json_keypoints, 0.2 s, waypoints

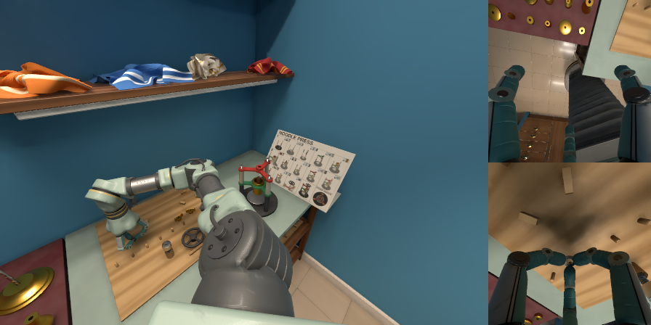R 484 -427 49, 0 0 -100, -95 30 0, 13, tips 0 -15 132, 13 7 132, -13 8 132. L 452 -29 325, 0 0 -100, 0 -100 0, 142, tips 0 82 147, 71 -41 147, -71 -41 147. Base. Head -84 32. Camera 37 -91 634, 9 -84 -53, -99 -10 0
{"right": {"points": [483.7, -427.0, 168.7, 499.8, -432.0, 48.7, 467.9, -421.9, 48.7], "thumb": [0.0, -14.9, 132.5], "index": [12.7, 6.8, 132.2], "middle": [-12.8, 7.6, 132.1]}, "left": {"points": [452.4, -28.8, 444.9, 452.1, -109.7, 324.8, 451.9, 52.4, 325.0], "thumb": [0.0, 82.0, 146.6], "index": [71.1, -41.0, 146.5], "middle": [-71.1, -41.0, 146.5]}, "base": [0.0, 0.0, 0.000], "head": [-1.466, 0.560]}

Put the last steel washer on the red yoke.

{"right": {"points": [398.4, -496.5, 233.7, 408.0, -499.3, 113.7, 388.9, -493.3, 113.7], "thumb": [0.0, 1.0, 120.4], "index": [-8.4, -4.2, 113.2], "middle": [8.1, -4.4, 113.1]}, "left": {"points": [451.6, -28.9, 445.1, 451.5, -109.9, 325.1, 451.3, 52.2, 325.2]}, "base": [0.1, 0.0, 0.000]}
